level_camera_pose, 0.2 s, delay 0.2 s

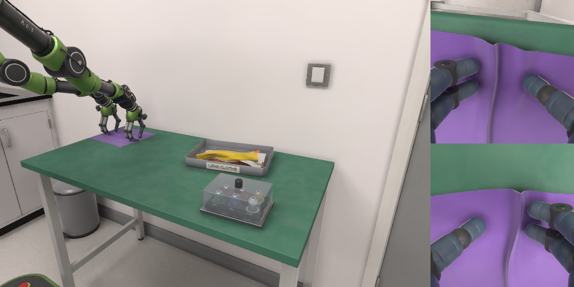R -397 452 1322, -1 100 -1, -49 -1 -87, 37, tips 0 -24 144, 12 31 146, -12 29 146. L -557 452 1423, -1 100 -1, 48 1 88, 40, tips 0 28 145, 12 -30 146, -12 -30 146. Base. Camera 469, 0 35 94, 100 0 0
R401613581499600499451499413037t500500500i500500500m500500500 L361613606499600499548501588040t500500500i500500500m500500500 B500500500

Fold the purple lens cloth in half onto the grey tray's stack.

R401614581500600499451499413045t500492501i500498501m500502501 L361614606499600498548502588053t500507501i500498501m500498500
